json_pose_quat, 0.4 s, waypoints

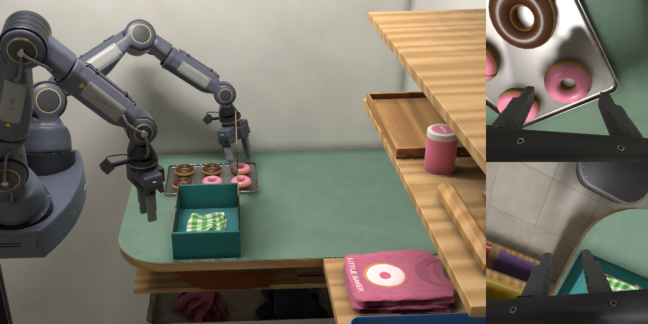R 387 -199 183, 0 0 -100, -50 87 0, 35. L 615 347 51, 20 -15 -97, 59 81 0, 78. Base. Camera 605 -1617 1000, 1 90 -44, 100 -2 -2
{"right": {"position": [0.387, -0.199, 0.183], "rotation": [0.000, 0.259, -0.966, -0.001], "gripper": 0.035}, "left": {"position": [0.615, 0.347, 0.051], "rotation": [0.117, 0.306, 0.944, -0.040], "gripper": 0.078}, "base": [0.000, 0.000, 0.000]}

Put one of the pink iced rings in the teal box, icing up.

{"left": {"position": [0.615, 0.347, 0.022], "rotation": [0.117, 0.306, 0.944, -0.039], "gripper": 0.075}}
